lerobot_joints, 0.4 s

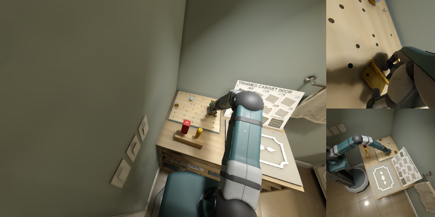R joints 3 62 81 4 -27, 713 -32 18, -3 -27 -96, 94 32 -12, 31, tips 16 15 107, 16 79 108, 6 43 73. Torso joints 691. Base. Camera 13 194 837, 60 18 -78, 28 -96 0
{"j1.pos": 2.6, "j2.pos": 62.3, "j3.pos": 81.2, "j4.pos": 3.9, "j5.pos": -27.1, "grip.pos": 32, "thumb_x.pos": 15.6, "thumb_y.pos": 15.5, "thumb_z.pos": 107.0, "index_x.pos": 15.8, "index_y.pos": 78.8, "index_z.pos": 107.5, "middle_x.pos": 6.1, "middle_y.pos": 43.3, "middle_z.pos": 72.6, "t1.pos": 691.0, "forward.pos": 0.0, "left.pos": 0.0, "turn_left.pos": 0.0}

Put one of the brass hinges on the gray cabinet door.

{"j1.pos": 2.6, "j2.pos": 61.5, "j3.pos": 85.3, "j4.pos": -4.0, "j5.pos": -26.4, "grip.pos": 32, "thumb_x.pos": 15.0, "thumb_y.pos": 15.7, "thumb_z.pos": 106.9, "index_x.pos": 15.5, "index_y.pos": 78.7, "index_z.pos": 107.5, "middle_x.pos": 6.1, "middle_y.pos": 43.3, "middle_z.pos": 74.2, "t1.pos": 691.0, "forward.pos": 0.0, "left.pos": 0.0, "turn_left.pos": 0.0}
